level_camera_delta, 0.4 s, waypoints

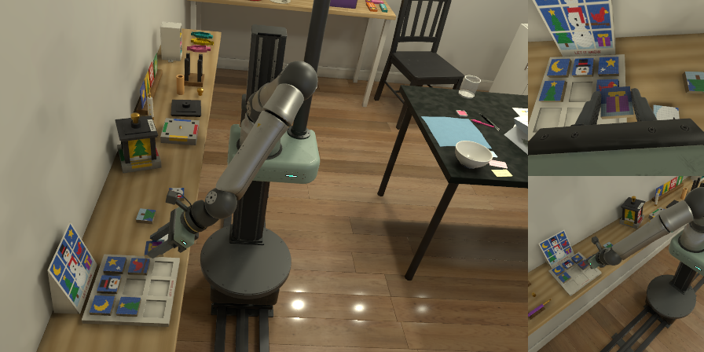R -196 879 774, -73 68 -6, -9 0 100, 46. Base. Camera 1799, 6 63 78, 100 -10 0

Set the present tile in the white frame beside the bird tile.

R524522478499508516489 B500500500
